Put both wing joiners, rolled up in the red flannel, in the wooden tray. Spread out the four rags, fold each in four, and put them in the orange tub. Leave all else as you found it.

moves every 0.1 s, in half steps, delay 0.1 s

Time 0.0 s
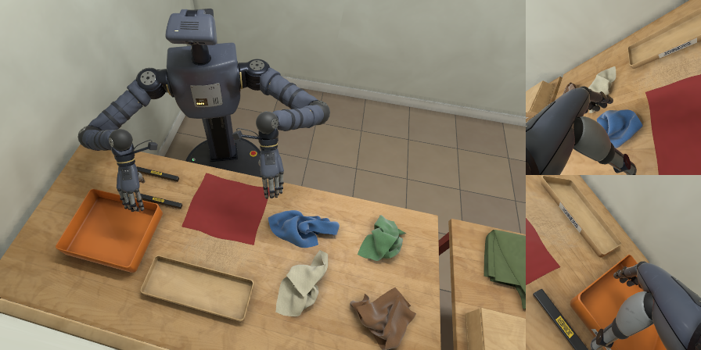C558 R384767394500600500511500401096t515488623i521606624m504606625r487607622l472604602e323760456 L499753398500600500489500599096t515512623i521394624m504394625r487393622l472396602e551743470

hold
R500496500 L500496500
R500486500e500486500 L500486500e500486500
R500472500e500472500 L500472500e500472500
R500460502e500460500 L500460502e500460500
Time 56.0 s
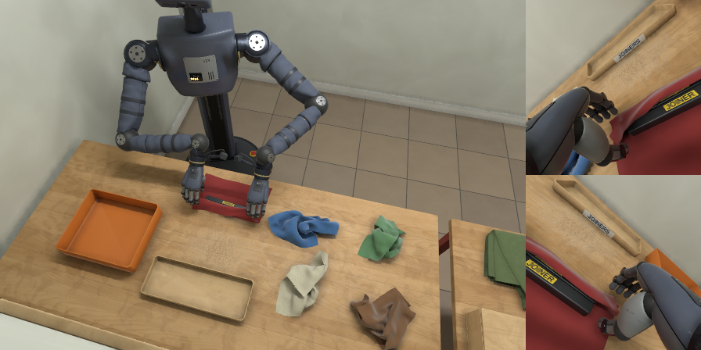C558 R432793406497599486477485404049t515515624i521579625m504579625r488579622l472581610e361761453 L486793392496599485526515595050t515486624i521421625m504420625r488420622l472418609e550744481

R504486498510490497500 L496486498510510497500
R504488498508490499500 L496488500508510497500
R504486498508490499500 L496486498508512497500
R504488498508488499500 L494486499508512497500
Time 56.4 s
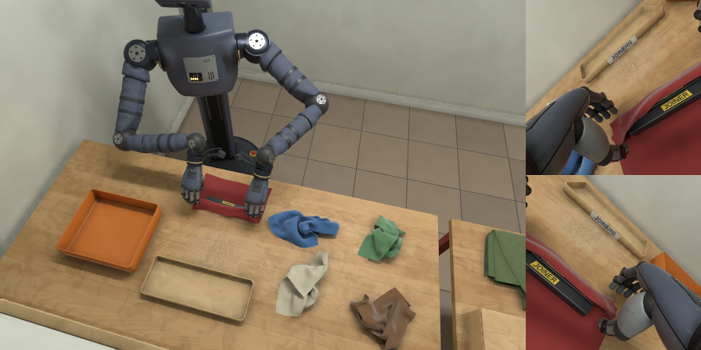C558 R433790405499600492484492402050t515514624i521579625m504579625r488580622l472581610e359759452 L486790392497600492534508594050t515486624i521421625m504420625r487420622l472418609e550740478

R504488498508488497500 L494488499508510497500
R504488498508490497500 L494488499508510497500
R504490498508492499500 L496490498506510497500
R502494498506494499500 L498492498504506498500
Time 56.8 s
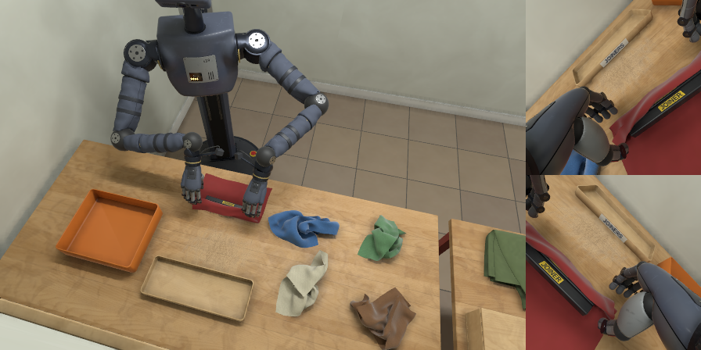C558 R434787405500600498492498400050t515514624i521579625m504579625r488580622l472581610e358757451 L485787392499600498541502591050t515486624i521421625m504420625r487420622l472418609e549737475

R502494498504494500500 L498496500504504498500
L498496500
hold
hold
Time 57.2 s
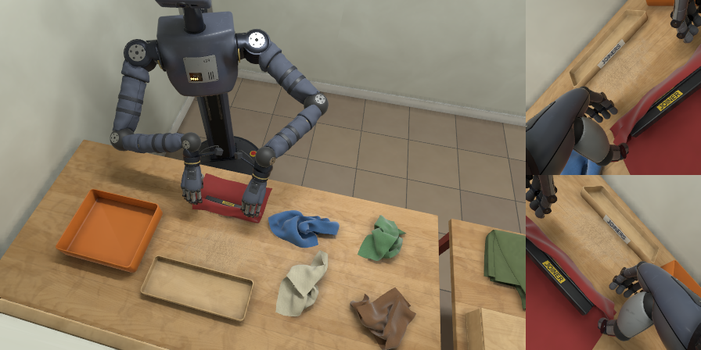C558 R434786405500600501495501400050t515514624i521579625m504579625r488580622l472581610e358756450 L484786392500600500544500590050t515486624i521421625m504420625r487420622l472418609e548736474

hold
R504504500502498500500t500492500i500508500m500508500r500508500l500508500 L498504500502504500500t500509500i500492500m500492500r500492500l500492500
R510508497504496500500t500484500i500516500m500516500r500516500l500515497 L494506499504506498500t500517500i500483500m500483500r500483500l501488498
R514510495506492499500t500482500i500517500m500518500r500517500l500515495 L492510497506508497500t500518500i500483500m500482500r500484500l501487497
R515512493508490501500i500512500r500512499 L490512495508510497500i500489500r500488500
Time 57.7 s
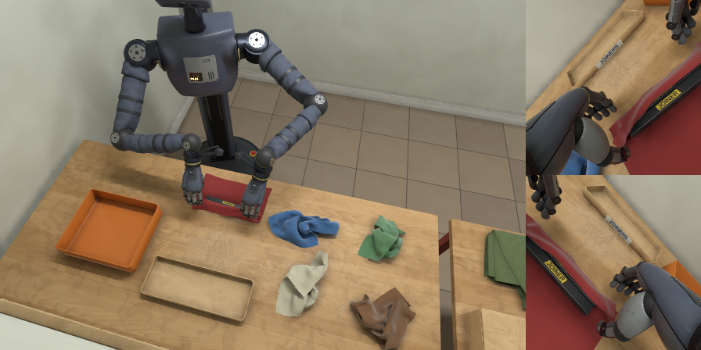C558 R435787405500600502497502400065t515507625i521587626m504587626r488588622l472590609e359756450 L484787392501600501546498589067t515494624i521412626m504412625r487412622l472410609e547736473

R517512492508488501500t500494500 L490514495508512495500l500495498
R520514494508488499500r500502500 L488514495508512495500l499497499
R518520496508490499500 L490520497508510495500
R516528499508492501500 L492526501506510495500
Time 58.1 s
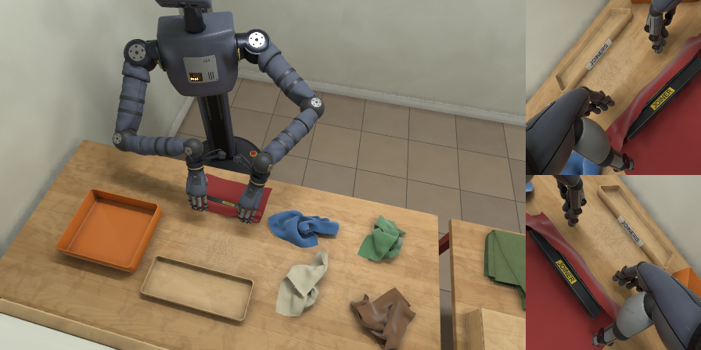C558 R439790403500600508505508400090t515494625i521599626m504599626r488600621l473597606e362756449 L482790391504600507553492585089t515505624i521401626m504401625r487400622l472401605e544736469

R510532501504494500500 L496530504504506498500
R505530506 L499530506
R501524506 L501526506
R500518504 L500518504
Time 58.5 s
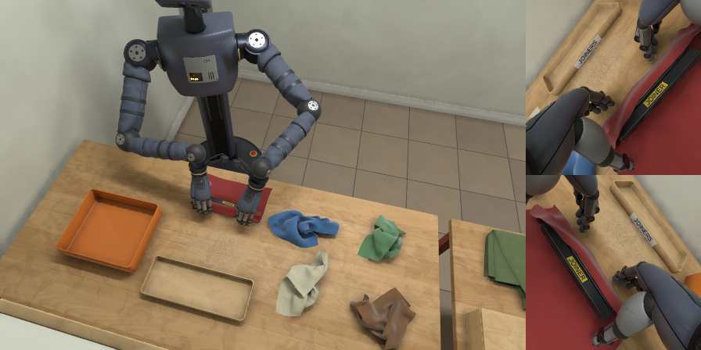C558 R441796404499599512510512401090t515494625i521599626m504599626r488600622l473597606e363758450 L481796391506599510556488582089t515505624i521401626m504401625r487400622l472401605e541738468

L500510502
hold
R500500500
hold
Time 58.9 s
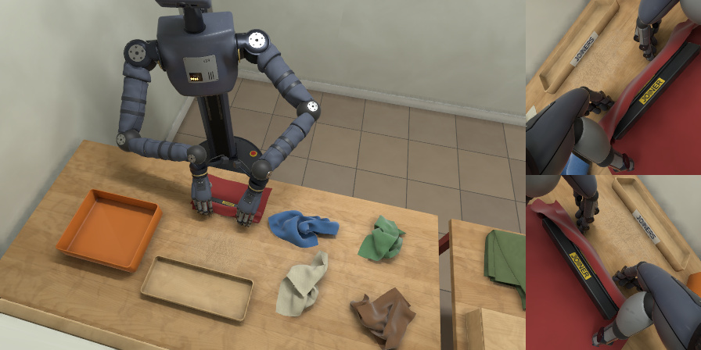C558 R441799404499599511509511401090t515494625i521599626m504599626r488600622l473597606e363759451 L481799392506599510556488582089t515505624i521401626m504401625r487400622l472401605e541739469

hold
R500500504 L502500502
R503500506 L503498506
R503498510 L503498510
R503498512500500502500e500496496 L503498512e508492503
R503498514 L503500512
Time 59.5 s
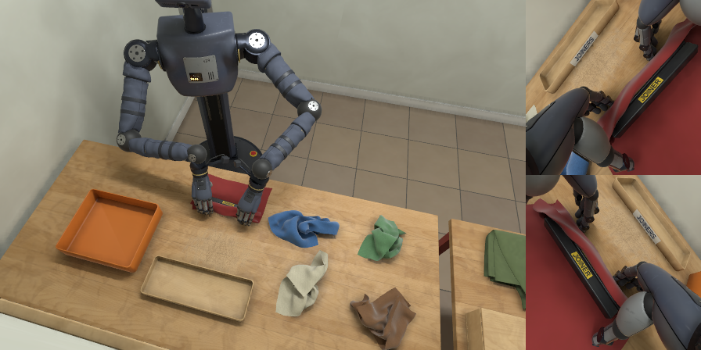C558 R441799405499599511509512401090t515494625i521599626m504599626r488600622l473597606e363759451 L481798393506599510556488582089t515505624i521401626m504401625r487400622l472401605e542739469

R503498512 L503498512
R503498512 L503496512
R501494510 L503494510
R501490506 L501490506
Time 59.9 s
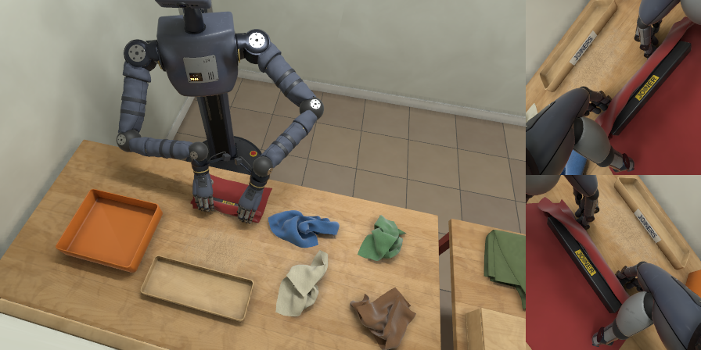C558 R442798408498599512509512401090t515494625i521600626m504599626r488600622l473597606e363759451 L482798395506599510556488582090t515505624i521401626m504401625r487400622l472401605e544738471

R500488502 L500488504i499500500
R502486502 L500486504
R503486506 L502488504
R503490510 L503490508
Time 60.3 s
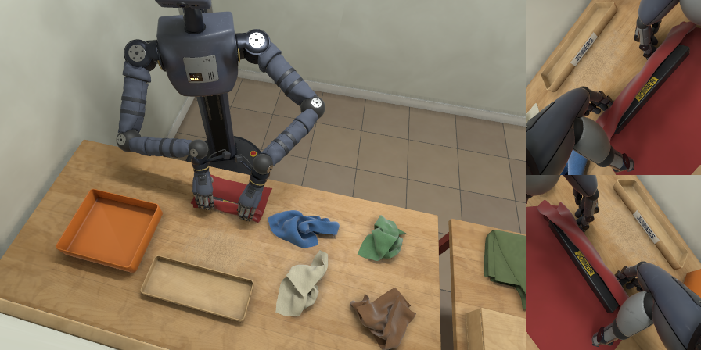C558 R442796409498599512509512401090t515494625i521600626m504599626r488600622l473597606e364758450 L482796397506599510556488582090t515505624i521400626m504401625r487400622l472401605e545737471

R503492512 L503492510i501500500
R503496512 L503494512
R503498512 L503498514
R503500514 L503500514
